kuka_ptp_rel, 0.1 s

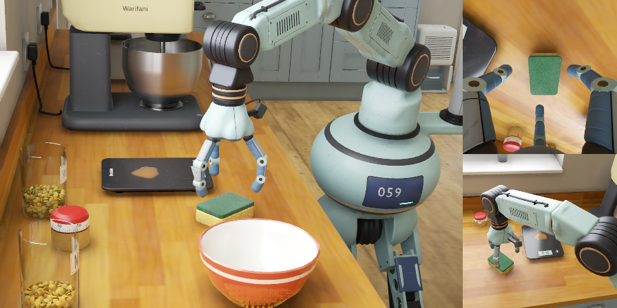R joints 48 50 47 7 78 -59, 433 -490 72, -1 0 -100, 98 17 -1, 99, tips 0 -58 147, 50 29 147, -50 29 147. Torso joints 253. Camera 1709 -706 590, -93 16 -34, 16 99 5

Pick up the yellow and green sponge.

PTP_REL {A1 -0.14, A2 0.86, A3 -0.01, A4 0.01, A5 -0.87, A6 0.04}
GRIP(99.9)
